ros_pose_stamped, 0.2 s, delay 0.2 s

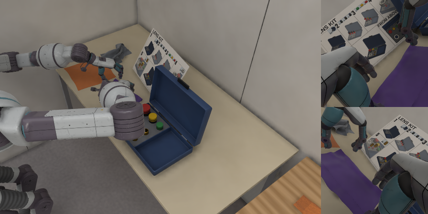R 718 -70 66, 21 6 -98, 89 41 21, 66, tips 21 15 153, 30 101 154, 6 101 154. L 763 119 64, 21 -7 -97, -87 44 -22, 66, tips 21 -14 153, 30 -101 154, 6 -101 154. Base. Camera 62 -1129 1263, 46 53 -72, 77 -64 2
right_pose: {position: {x: 0.7178, y: -0.0700, z: 0.0663}, orientation: {x: 0.539, y: 0.836, z: 0.082, w: 0.070}}
right_gripper: {position: 0.0656}
right_thumb: {thumb_x: 0.0210, thumb_y: 0.0149, thumb_z: 0.1530}
right_index: {index_x: 0.0297, index_y: 0.1010, index_z: 0.1544}
right_middle: {middle_x: 0.0060, middle_y: 0.1008, middle_z: 0.1542}
left_pose: {position: {x: 0.7634, y: 0.1187, z: 0.0640}, orientation: {x: -0.523, y: 0.845, z: -0.088, w: 0.073}}
left_gripper: {position: 0.0661}
left_thumb: {thumb_x: 0.0212, thumb_y: -0.0144, thumb_z: 0.1532}
left_index: {index_x: 0.0301, index_y: -0.1008, index_z: 0.1543}
left_middle: {middle_x: 0.0055, middle_y: -0.1010, middle_z: 0.1543}
base: {forward: 0.0000, left: 0.0000, turn_left: 0.000}

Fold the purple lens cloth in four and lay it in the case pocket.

right_pose: {position: {x: 0.7123, y: -0.0698, z: 0.0740}, orientation: {x: 0.461, y: 0.884, z: 0.061, w: 0.043}}
right_gripper: {position: 0.0659}
right_thumb: {thumb_x: 0.0211, thumb_y: 0.0147, thumb_z: 0.1530}
right_middle: {middle_x: 0.0060, middle_y: 0.1009, middle_z: 0.1542}
left_pose: {position: {x: 0.7766, y: 0.1175, z: 0.0700}, orientation: {x: -0.445, y: 0.892, z: -0.068, w: 0.052}}
left_gripper: {position: 0.0660}
left_thumb: {thumb_x: 0.0213, thumb_y: -0.0146, thumb_z: 0.1532}
left_index: {index_x: 0.0301, index_y: -0.1010, index_z: 0.1543}
base: {forward: 0.0000, left: -0.0002, turn_left: 0.000}
